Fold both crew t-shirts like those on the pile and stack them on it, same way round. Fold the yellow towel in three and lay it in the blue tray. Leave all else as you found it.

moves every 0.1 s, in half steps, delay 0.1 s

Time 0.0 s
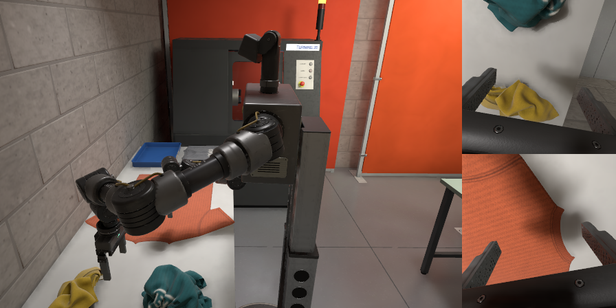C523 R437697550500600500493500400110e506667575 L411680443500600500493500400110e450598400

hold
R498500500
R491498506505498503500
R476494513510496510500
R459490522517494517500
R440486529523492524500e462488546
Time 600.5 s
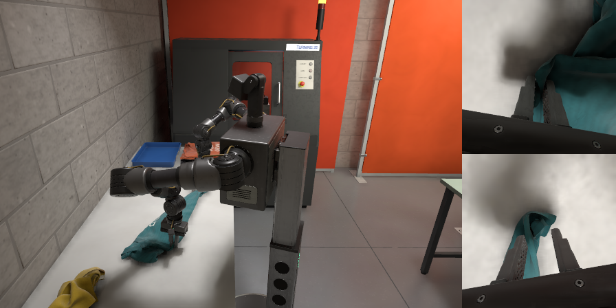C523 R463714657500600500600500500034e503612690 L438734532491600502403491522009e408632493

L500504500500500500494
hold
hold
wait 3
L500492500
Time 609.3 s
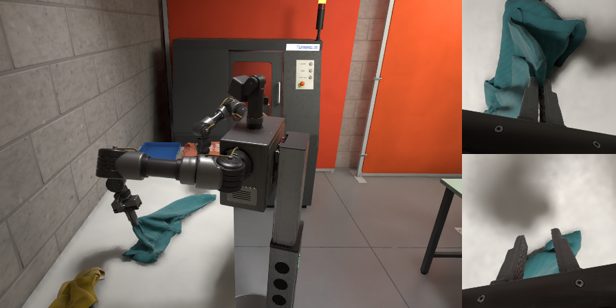C523 R462711657500600500600500500034e503611689 L399702530524597500403524508004e405608480

R497486494 L513444481500500508500
R497488493498500500500 L511444482499498506500
R497490493496500501500 L513444481499498504500
R497490493496500499500 L513446481499498504500
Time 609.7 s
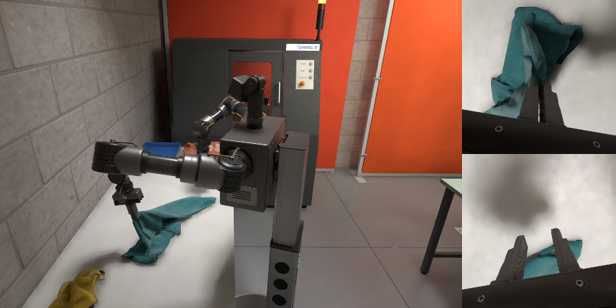C523 R461708655500600499600500501034e502609689 L401692526518598500402518507004e406599474

R496488491496500499500 L515446481499498504500
R496488491496500499500 L514446479499496506500
R496488491494500501500 L514446479501498506500e515460471
R496488491 L514446477501498506500e519448472
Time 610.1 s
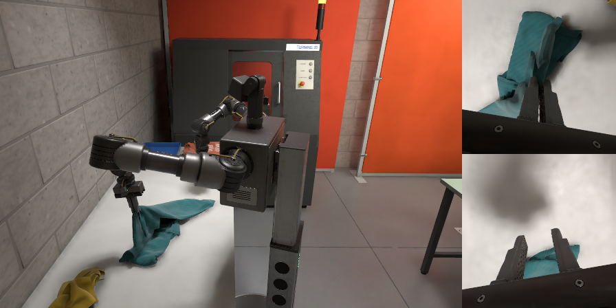C523 R460706654501600496600499501034e503608689 L404681523515599500401515505004e408593468

R498488488496500501500 L514446479499498504500e522440478
R498488488496500499500 L514446479499498504500e522448478
R496488489494500499500 L514446479499498504500e522456474
R496488489 L514446477499498506500e523462469
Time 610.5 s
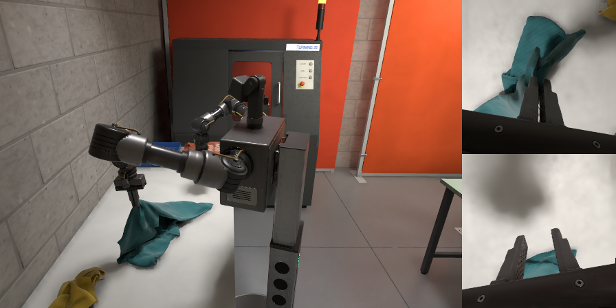C523 R460704652500600493600500501034e503608689 L406671518511599500401511504004e412583463

R496488489494500501500 L514446477499498506500e523460471
R498488488 L516448477499498504500e528456474
R496486489494500501500 L516446479499498504500e532446478
R497486486494500499500 L516446479499498504500e534450475
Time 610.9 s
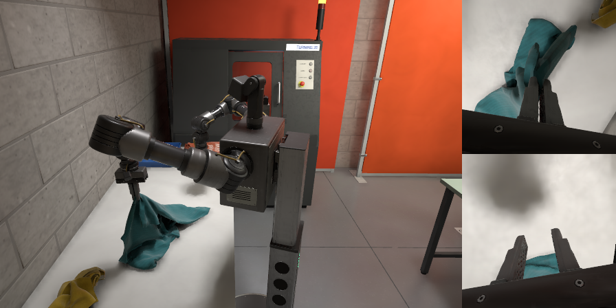C523 R459702650500599490600500500034e503607689 L409661514507600500400507503004e416575457

R495486487494500499500 L516446477501498504500e531460472
R495486487494500499500 L518448476e529468470
R495486485 L518448474500498502500e531468472
R495486485494500501500 L516448477499498504500e536460475
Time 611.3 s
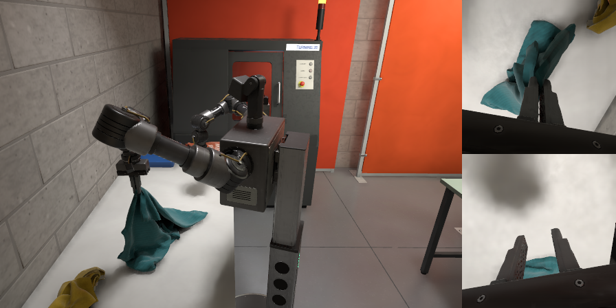C523 R458699647500599486600500500034e503606689 L412651510505600500400505501004e423567452

R497486484494498501500 L516446477499498504500e543454478
R497486486494500499500 L518446478499498504500e543458478
R497486486494500499500 L518450478e538468477
R495486487 L516456479500498502500
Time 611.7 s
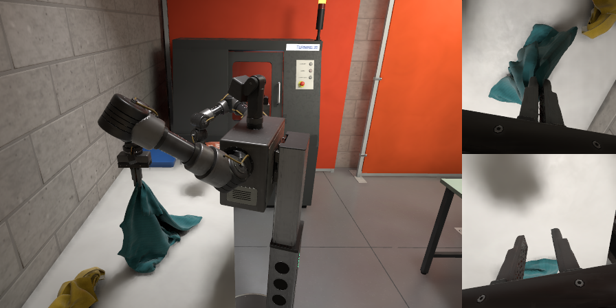C523 R457697644500598482600500501034e503605689 L415641506502600500400502500004e430559447

R496488489496500501500 L511464482500498502500
R496492491 L510472486
R497496496498500500500
R500498498
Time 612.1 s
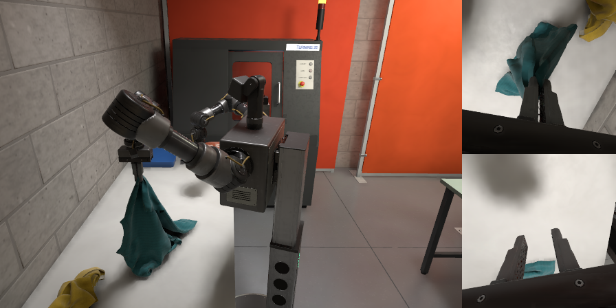C523 R457695642500598480600500501034e503604689 L418635502500600500400500499004e435556443

L500498500
hold
hold
hold
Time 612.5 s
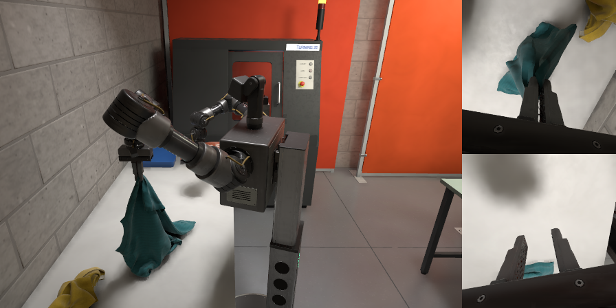C523 R457694642500598480600500501034e503604689 L418634502500600500400500499004e436555443

hold
hold
hold
hold
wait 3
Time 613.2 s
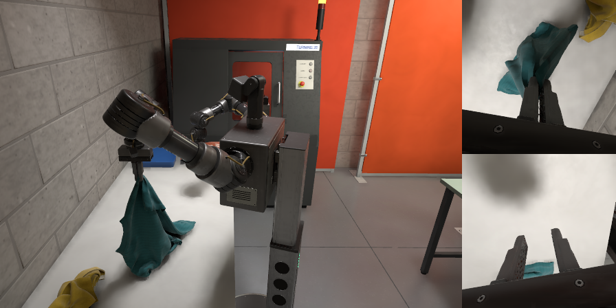C523 R457694642500598480600500501034e503604689 L418634502500600500400500499004e436555443

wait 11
R498500488 Le494492501
R495500474
R490500457 L500500500
R488504445502500500500
R486502435
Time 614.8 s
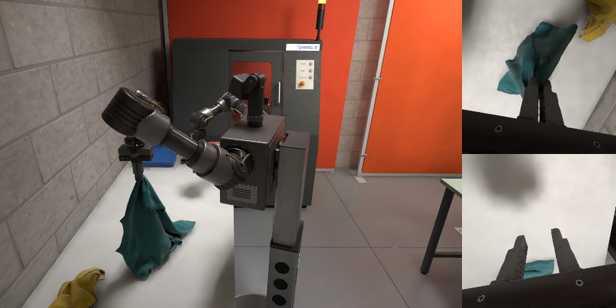C523 R456695638500598480600500501034e500603688 L418634502500600500400500499004e435554443

R487504429502500500500
R486506427
R488506427502500500500
R489508429e439498455
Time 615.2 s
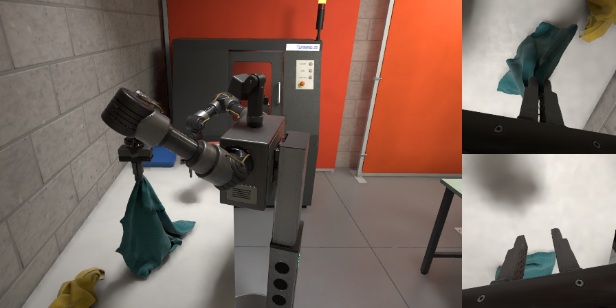C523 R453695625500598481600500501034e489604682 L418634502500600500400500499004e435554443

R489508429502500502500
R489510429504500501500
R491510430
R491514430504500499500
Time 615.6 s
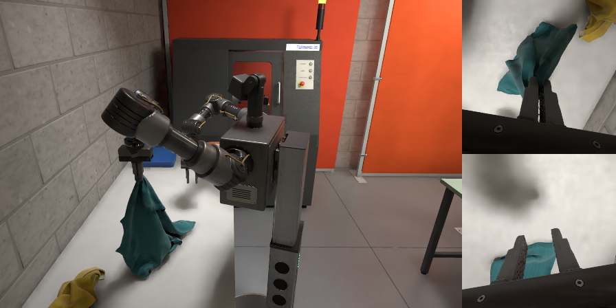C523 R451697612500599483600500501034e477604673 L418634502500600500400500499004e435554443

R491516432506500499500
R491520430506500501500
R491522432506500501500
R492524436506500501500
